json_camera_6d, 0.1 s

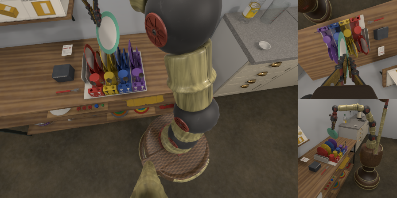R -240 -365 567, -8 22 97, -99 -12 -6, 3. Base. Camera 837, 0 -40 -92
{"arm": {"position": [-0.240, -0.365, 0.567], "rotation": [-0.101, 0.968, -0.229, -0.991, -0.118, -0.059], "gripper": 0.003}, "base": [0.000, 0.000, 0.000]}

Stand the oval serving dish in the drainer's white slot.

{"arm": {"position": [-0.299, -0.355, 0.558], "rotation": [-0.022, 0.981, -0.193, -0.985, -0.054, -0.161], "gripper": 0.000}, "base": [0.000, 0.000, 0.000]}
